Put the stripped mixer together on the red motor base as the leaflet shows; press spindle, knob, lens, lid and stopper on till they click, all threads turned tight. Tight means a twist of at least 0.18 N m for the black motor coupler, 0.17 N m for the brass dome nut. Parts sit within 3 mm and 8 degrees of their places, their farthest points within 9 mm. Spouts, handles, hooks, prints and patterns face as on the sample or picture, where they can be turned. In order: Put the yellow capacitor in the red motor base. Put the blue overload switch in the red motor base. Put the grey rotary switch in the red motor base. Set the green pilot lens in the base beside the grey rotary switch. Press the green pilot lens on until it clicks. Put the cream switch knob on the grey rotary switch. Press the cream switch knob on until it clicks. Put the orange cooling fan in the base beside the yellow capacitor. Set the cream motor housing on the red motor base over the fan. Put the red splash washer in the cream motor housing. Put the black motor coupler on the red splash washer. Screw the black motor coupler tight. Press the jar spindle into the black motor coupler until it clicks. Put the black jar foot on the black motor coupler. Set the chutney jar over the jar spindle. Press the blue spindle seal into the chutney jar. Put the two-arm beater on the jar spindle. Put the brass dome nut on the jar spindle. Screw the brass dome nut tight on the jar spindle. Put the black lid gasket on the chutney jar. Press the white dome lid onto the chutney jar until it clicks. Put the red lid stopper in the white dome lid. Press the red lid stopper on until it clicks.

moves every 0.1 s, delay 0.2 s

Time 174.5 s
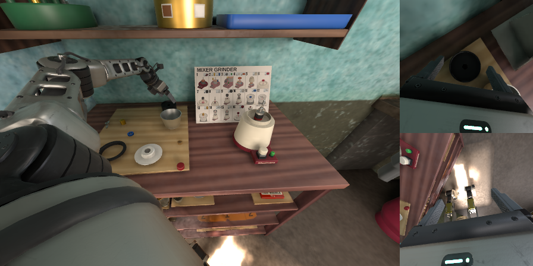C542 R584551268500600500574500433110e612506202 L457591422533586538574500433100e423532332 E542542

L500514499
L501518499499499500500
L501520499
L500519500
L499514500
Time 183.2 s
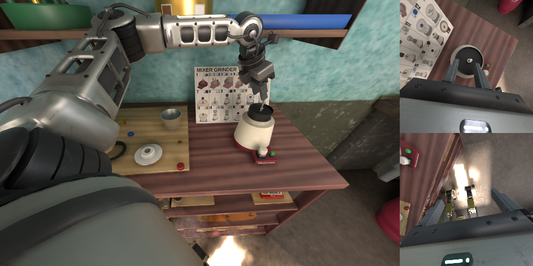C542 R584551268500600500574500433110e612506202 L551557362547587518532503405026e452514339 E542542

L451520510503496502500
L451520510502496502500
L450520510502495502500
L450520510503495502500
L451519510503496501500
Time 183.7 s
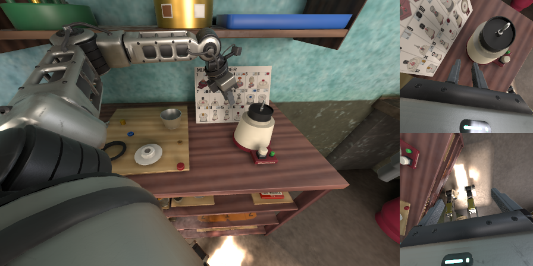C542 R584551268500600500574500433110e612506202 L522568368542587527540509409026e429523334 E542542

L451519510503496502500
L450520510503496502500
L450520510503496502500
L450519510502496502500
L452518510502495502500e476520472
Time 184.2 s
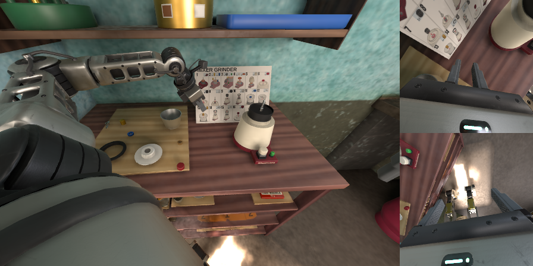C542 R584551268500600500574500433110e612506202 L498578373538586534546515412026e410534322 E542542

L455518510503496502500
L463514507502497501500
L474510505501498501500
L486505503501498501500
hold
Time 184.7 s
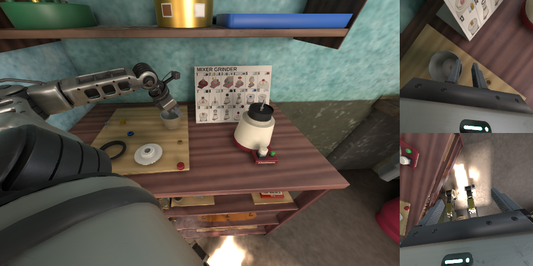C542 R584550268500600500574500433110e612506202 L475586377534585540551519416026e400542310 E542542

hold
L500500500
hold
L500503500
L501507501500500499500
L501513501
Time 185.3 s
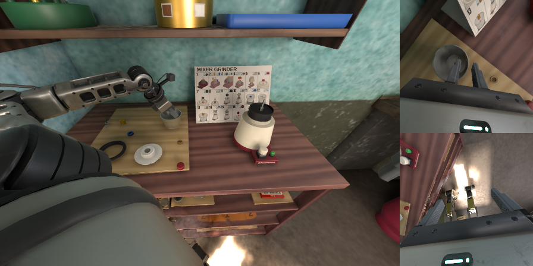C542 R584550268500600500574500433110e612506202 L473587378532585541552520417026e399542309 E542542

L501520501
L501520500
L500516500
L500509500
hold
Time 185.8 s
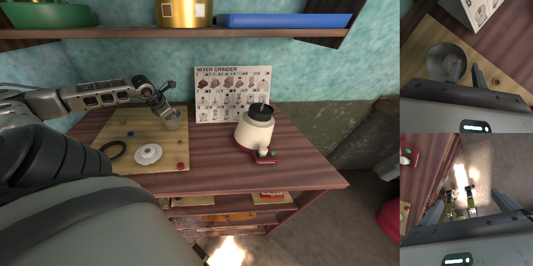C542 R584550268500600500574500433110e612506202 L474595378533585541552520417026e400541310 E542542

L500500500
L500500500500501499474
hold
L499500500500500500500
hold
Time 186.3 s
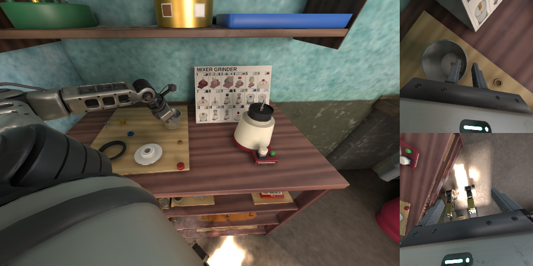C542 R584550268500600500574500433110e612506202 L474597378534585541552519417011e400541310 E542542

hold
L500500500
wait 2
L501495500
L504489499e501502501
L514480496500502500500e504502505
L523474492500504500500
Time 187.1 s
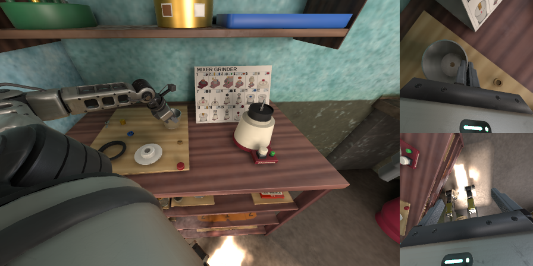C542 R584550268500600500574500433110e612506202 L474596378534585541552519417004e400541310 E542542

L533471489501506500500
L541471487501507500500
L544471486500508500500
L544472485500508500500
L544472485500508500500
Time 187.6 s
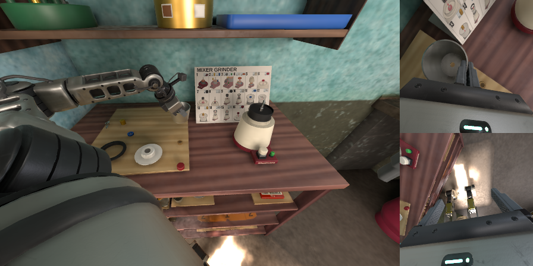C542 R584551268500600500574500433110e612506202 L489582373537585538544520412004e407536319 E542542

L544472485500507500500
L544472486500507500500
L544472485501508500500
L544472486501508500500e533474516
L543472486500507500500e535472513
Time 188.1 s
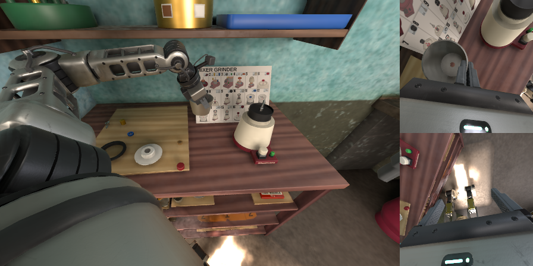C542 R584551268500600500574500433110e612506202 L513568365542585532531519407004e422525331 E542542

L543471486500507500500
L544472485500508500500
L544472485501508500500
L544473485501507499500
L544476485500507499500
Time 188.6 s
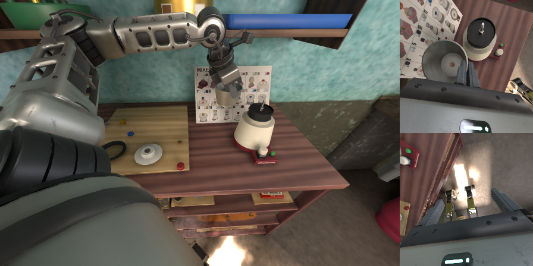C542 R584550268500600500574500433110e612506202 L536553357545586525518519403004e442512336 E542542

L544482485500508500500
L539492487501507500500e535489499
L531500489501505499500e527493498
L518504494500503499500
L507505498
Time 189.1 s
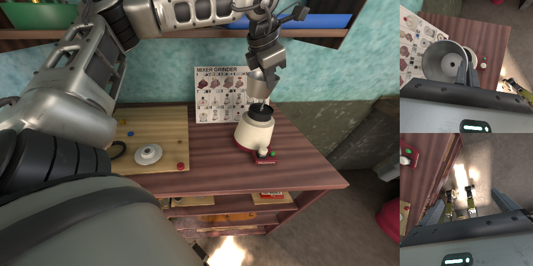C542 R584551268500600500574500433110e612506202 L559544349548585520505520402004e461505336 E542542

L501503500
hold
hold
hold
L500502500
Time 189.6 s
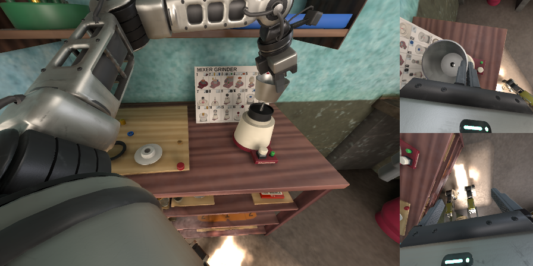C542 R584550268500600500574500433110e612506202 L562546348549585518503519402004e463506337 E542542

L500505500501500500500
L499511500
L499516500
L500520500
L500520500
L500516500
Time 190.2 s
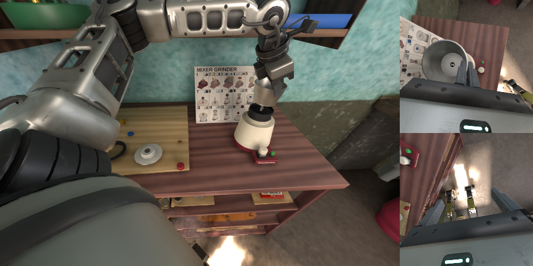C542 R584550268500600500574500433110e612506202 L562551348549585519503520402004e463508338 E542542

L499512500
L500507500
L500504500
L500502500
hold
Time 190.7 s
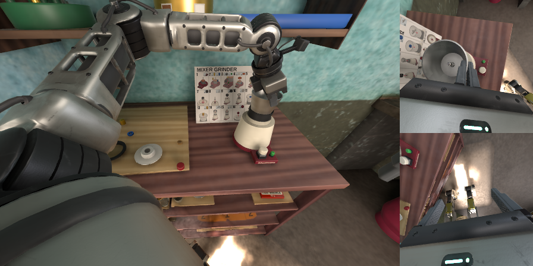C542 R584550268500600500574500433110e612506202 L562558348549585519504520402004e463511338 E542542

hold
L500501500500500500513
hold
hold
hold
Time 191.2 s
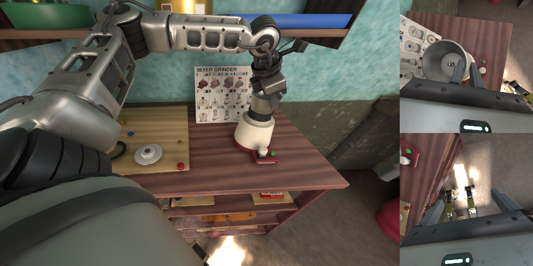C542 R584550268500600500574500433110e612506202 L562559348550585519504520402017e462511339 E542542

L500497500
L500493500
L496486500
L490480501500500501500
L478481503499499503534
L462489506498498504500
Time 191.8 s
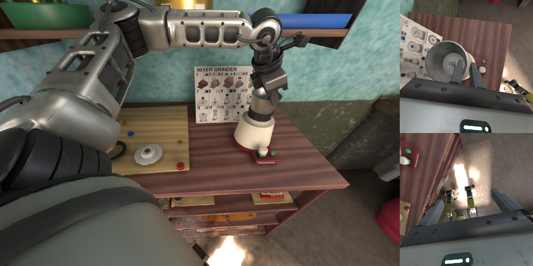C542 R584550268500600500574500433110e612506202 L559552349549585519503520402018e461509338 E542542

L451499508498498505500e461502497
L446508508498498506500
L446515507498498506500
L446521507497498506500
L446523508497498506500
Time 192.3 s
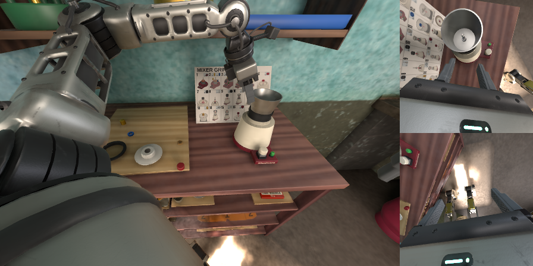C542 R584551268500600500574500433110e612506202 L535554352541590518505517402051e441512336 E542542

L447524508497498506500
L447523508498498506500
L447523507498498506500
L447523507497497506500
L447523508497497506500
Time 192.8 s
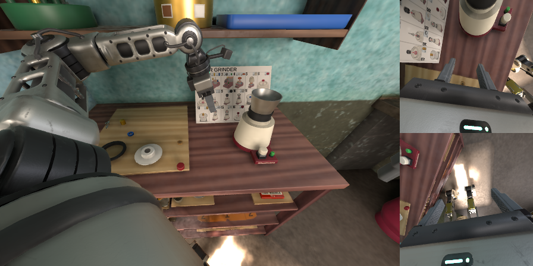C542 R584551268500600500574500433110e612506202 L507566356531594515507513401051e421525330 E542542

L447523508497498506500
L446523507497498506500
L446523507497498506500
L447522507497498506500e481523476
L447522507497498506500e483522477
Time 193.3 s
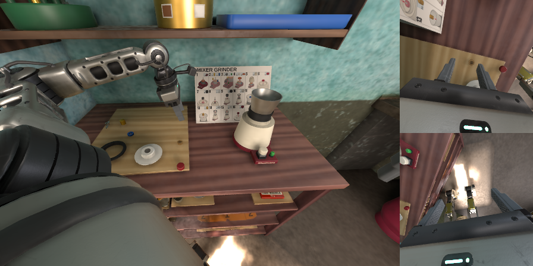C542 R584551268500600500574500433110e612506202 L475580361519598510511508401051e406537318 E542542

L448522508498497505500
L447523508497497506500
L446523507497498506500
L447523507497498505500
L447522507497498505500e493509485
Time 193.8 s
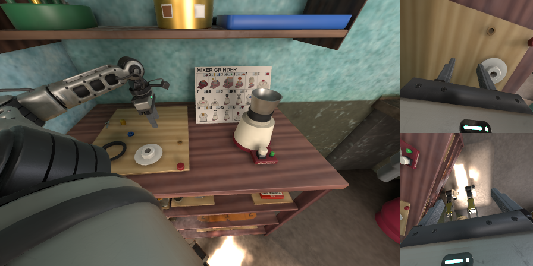C542 R584551268500600500574500433110e612506202 L450591364510599506514504401051e398546306 E542542

L448521508497498506500
L450521507497498505500
L458517505498498504500
L471512504499498503500
L485506503499499502500
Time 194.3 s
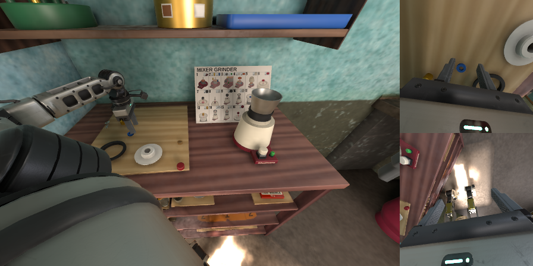C542 R584550268500600500574500433110e612506202 L423602368502600501517500402051e395547300 E542542

L494502501
L499501500500500501500
hold
hold
L501502500
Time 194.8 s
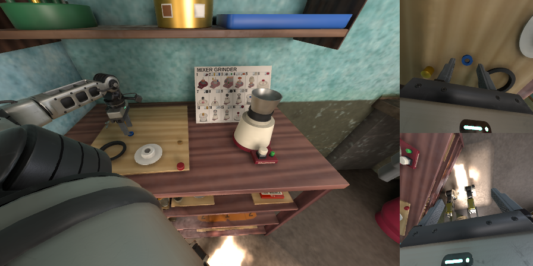C542 R584550268500600500574500433110e612506202 L419603368500600500518500402051e395547300 E542542

L501505499e500503499
L500510499e500505498
L500512500
L500511500
L501507500
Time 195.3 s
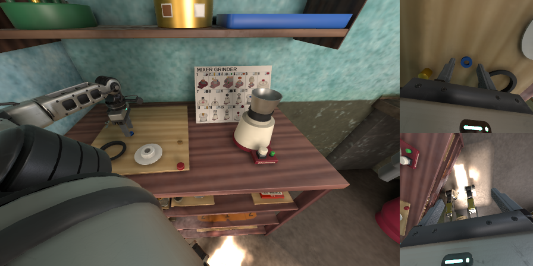C542 R584550268500600500574500433110e612506202 L419608368500600500518500402051e395548300 E542542

hold
L500501500
L500500500501500500474
hold
L500500500
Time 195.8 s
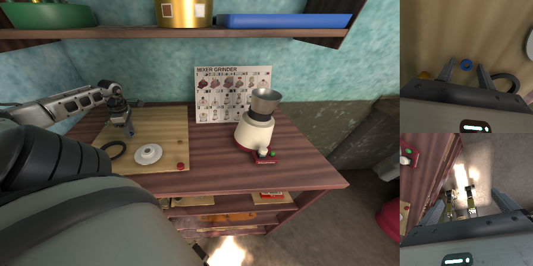C542 R584550268500600500574500433110e612506202 L419609368500600500518500402036e395548300 E542542

hold
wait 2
L501495500
L504490498
L514483495
L525478491
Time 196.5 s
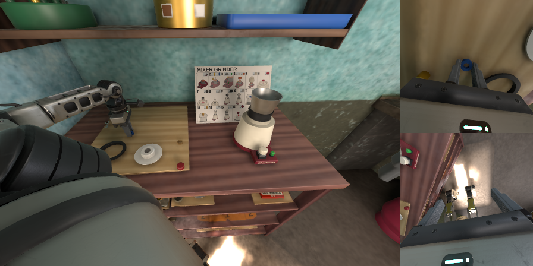C542 R584550268500600500574500433110e612506202 L420608368500600501518501402025e395548300 E542542

L537476488499499500500e503499506
L545477486e505497511
L548478485500499500500e507494515
L548478485500499500500e508492517
L549477486500499499500e511489521
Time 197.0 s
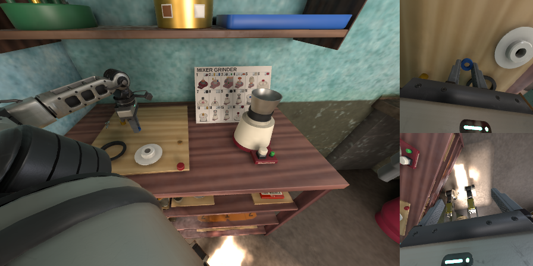C542 R584551268500600500574500433110e612506202 L437596362500600500519500402025e397546304 E542542

L549478487499499499500e515487525
L549479488499498500500
L549478490
L549478491
L550478492500499499500
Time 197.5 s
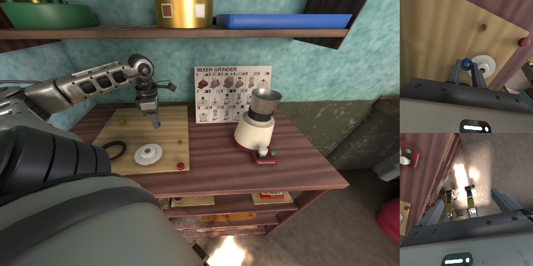C542 R584550268500600500574500433110e612506202 L463584355499600500522500402025e405538317 E542542

L551477494500498499500
L551477495
L551477497
L551477499500499500500
L551477501e546472516
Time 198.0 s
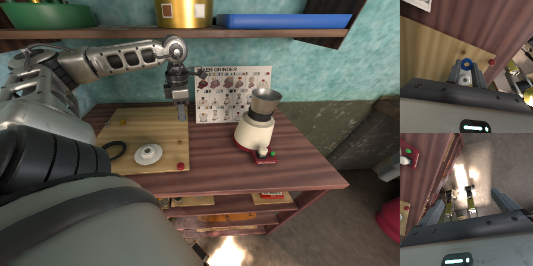C542 R584551268500600500574500433110e612506202 L490572351500600500524500403025e424523332 E542542

L550478502500499499500
L550478504500498499500
L550478505
L550478506
L549478507500499499500
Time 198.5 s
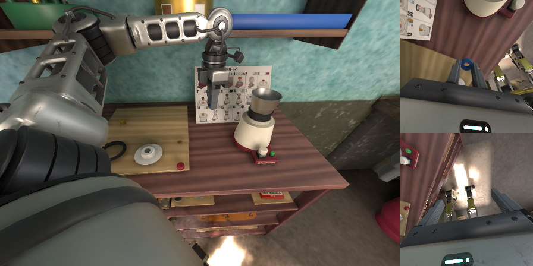C542 R584550268500600500574500433110e612506202 L517560352500600500526500403025e450511338 E542542

L549481508
L550485509500499500500
L551493511
L549502511501499500500
L540511509501499499500
